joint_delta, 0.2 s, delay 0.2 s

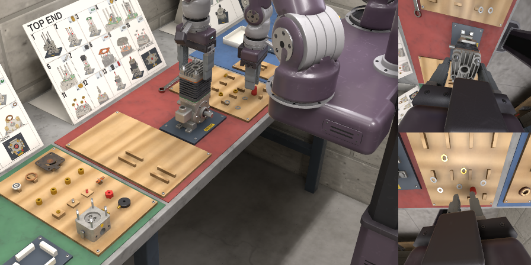R joints 3 50 30 100 -8 0 -4, 378 -203 925, 0 0 -100, 17 -99 0, 25. L joints -27 38 30 82 0 31 -63, 442 -2 1039, 0 0 -100, -100 0 0, 68. Torso joints 900. Base. Camera -291 1036 1771, 46 -66 -59, -82 -58 2

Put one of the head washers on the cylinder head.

R486491486519506503508500 L500473493514500519500500 B500500500
